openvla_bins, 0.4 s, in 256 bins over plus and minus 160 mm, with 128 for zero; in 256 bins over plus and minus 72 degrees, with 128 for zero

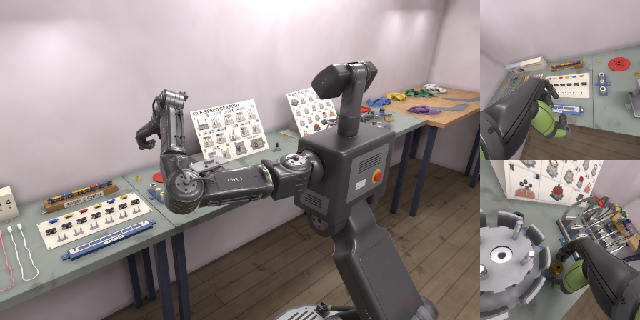R 558 -81 1963, 0 90 43, 21 -42 88, 42, tips 15 18 124, 24 75 126, 6 75 125, -10 40 66, -21 39 60. L -281 -29 1135, 7 82 56, 94 14 -32, 23, tips 17 -20 107, 16 -73 108, 6 -44 74, -10 -40 66, -22 -39 60. Base. Camera 769, -1 -91 -42

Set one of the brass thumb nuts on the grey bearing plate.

128 128 128 128 128 128 85 128 132 128 128 124 128 128 124 128 128 128 128 128 128 128 128 128 128 128 128 128 62 128 128 128 128 128 128 128 128 128 128 128 128 128 128 128 128 128 128
